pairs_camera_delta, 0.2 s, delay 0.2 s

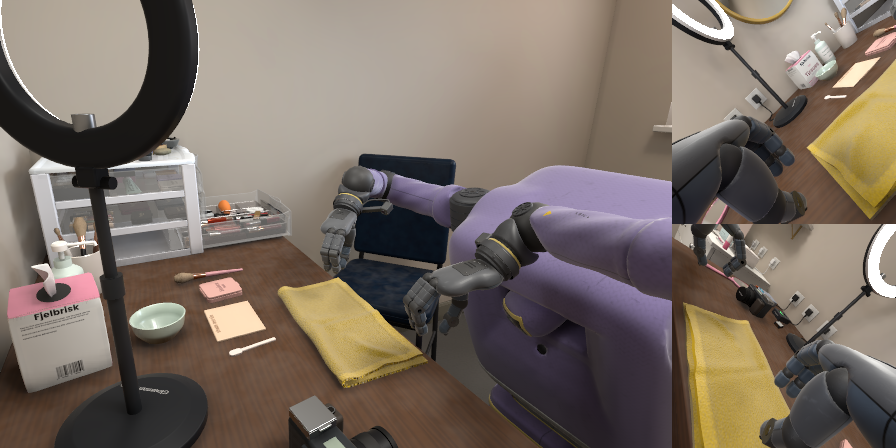R 3 82 841, -12 99 8, -41 2 -91, 35, tips 17 15 105, 26 66 106, 7 66 106. L 142 147 599, -27 94 22, 92 18 36, 29, tips 17 -18 106, 26 -62 106, 7 -62 106. Camera 420, 1 -95 -30

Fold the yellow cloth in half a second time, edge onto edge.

R: position x=+21 y=+14 z=-67 rotation rx=+6.2 ry=-13.5 rz=-6.5 grip=+1 thumb thumb_x=+0 thumb_y=-1 thumb_z=+0 index index_x=+0 index_y=+0 index_z=+0 middle middle_x=+0 middle_y=+0 middle_z=+0 | L: position x=+49 y=-5 z=-65 rotation rx=+1.2 ry=+5.3 rz=-3.7 grip=-1 thumb thumb_x=+0 thumb_y=+0 thumb_z=+0 middle middle_x=+0 middle_y=+0 middle_z=+0
